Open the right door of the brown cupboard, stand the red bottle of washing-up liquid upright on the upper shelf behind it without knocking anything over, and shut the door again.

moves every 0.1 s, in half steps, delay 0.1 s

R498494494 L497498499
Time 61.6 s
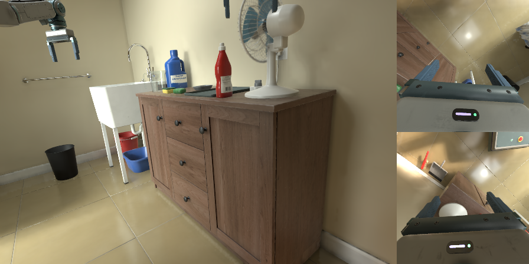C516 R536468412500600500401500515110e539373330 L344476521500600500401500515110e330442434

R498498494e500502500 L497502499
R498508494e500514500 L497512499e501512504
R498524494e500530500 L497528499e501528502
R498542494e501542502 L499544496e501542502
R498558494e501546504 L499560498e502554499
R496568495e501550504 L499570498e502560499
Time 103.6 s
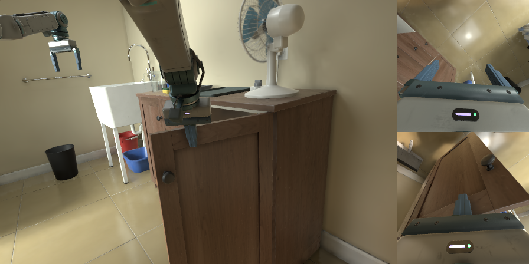C516 R488549400507591540401500517000e477465294 L344487521500600500401500515110e330453434

R474496651520532496500
R485496652519530494500
R500496653519530494500
R512496651517530495500
R525496645517530495500
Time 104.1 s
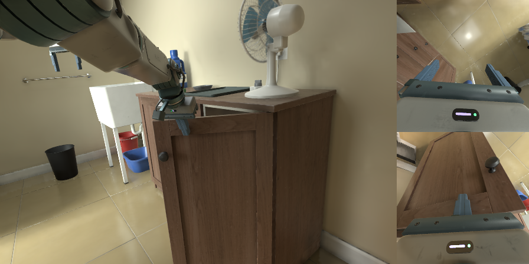C516 R485549428518586548406500535000e461480317 L344487521500600500401500515110e330453434

R535494638517530493500
R544496627518528490500
R550494616518526490500
R554496605517524488500
R555494594517522488500
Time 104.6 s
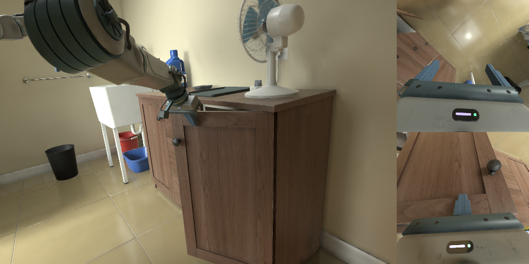C516 R494549456534578553416500554000e458484341 L343487521500600500401500515110e330453434

R555496581515520489500
R554496571513518489500
R552496559512518492500
R549496549510516493500
R542496541508514493500
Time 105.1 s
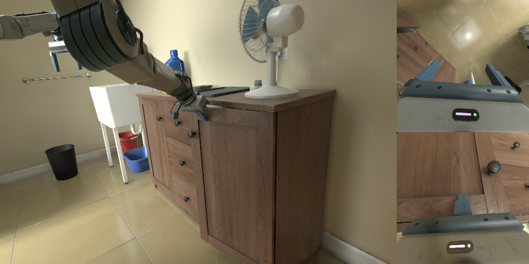C516 R505549471546570555424499565000e459482356 L344487521500600500401500515110e330453434

R537496532506510494500
R531496526506508494500
R525496519505506494500
hold
hold
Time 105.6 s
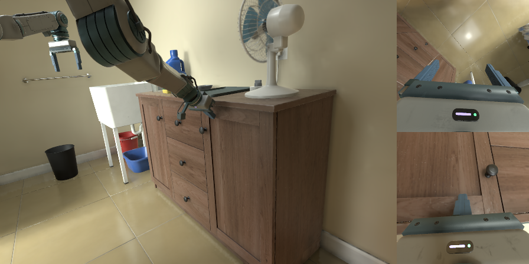C516 R511549476552566554427500569000e460481364 L344487521500600500401500515110e330453434

hold
hold
R491486490
R481474481500500500528
R468454464
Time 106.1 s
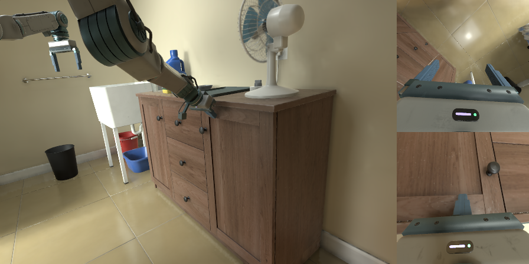C516 R510547475552566554428500569000e460481362 L344487521500600500401500515110e330453434

R455438451500500500540
R443424440500500500540
R437414434502500499540
R436412432502500499540
R440416435500502500532
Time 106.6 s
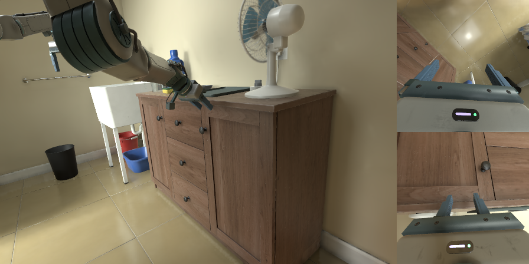C516 R499532463552566555428500569078e455484346 L343487521500600500401500515110e330453434

R449430445
R459446458500500500500
R475466474
hold
R496492493
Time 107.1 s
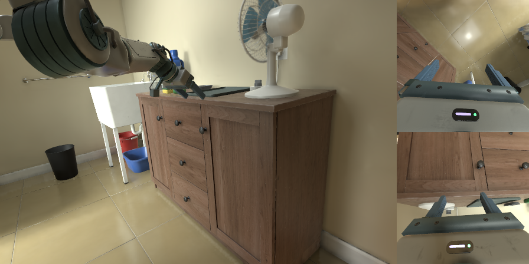C516 R493524457552566554428500569080e451485337 L343487521500600500401500515110e330453434

hold
hold
hold
hold
hold
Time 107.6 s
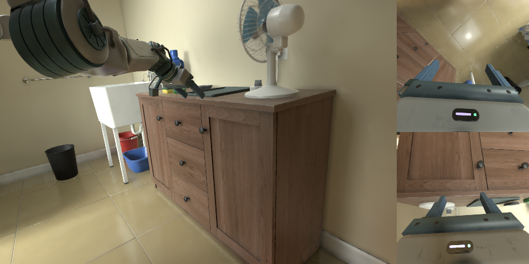C516 R493523456552566554428500569080e450485337 L343487521500600500401500515110e330453434

hold
hold
hold
hold
hold
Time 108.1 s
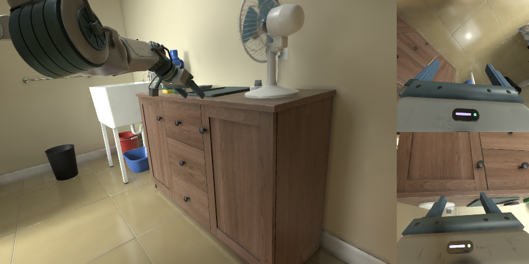C516 R493523457552566554428500569080e450485337 L343487521500600500401500515110e330453434

done
